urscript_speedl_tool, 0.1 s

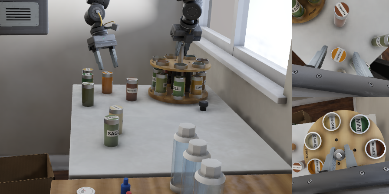R 156 335 1675, -11 90 42, 97 0 26, 21. L -129 399 1661, 31 90 -31, -71 0 -70, 64. Camera 514, 2 30 95, 100 -5 0

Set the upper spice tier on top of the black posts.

speedl(in_tool([-0.005, -0.005, 0.027, 0.00, 0.00, 0.00]), a=5) # right
rq_move(255) # right
speedl(in_tool([0.000, 0.000, 0.000, 0.00, 0.00, 0.00]), a=5) # left
rq_move(106) # left
